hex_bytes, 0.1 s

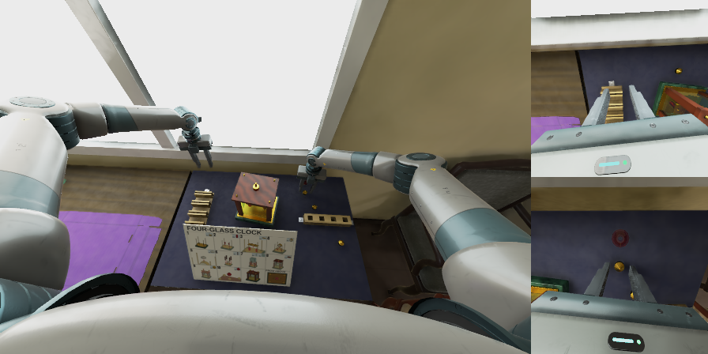R 217 815 500, 0 100 0, 98 0 -21, 46. L -290 659 546, 0 100 0, 100 0 4, 46. Base. Camera 1636, 0 81 58, 100 0 0

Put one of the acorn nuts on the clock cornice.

8017FF84A800800800A4D800800800800800800A3D800800800
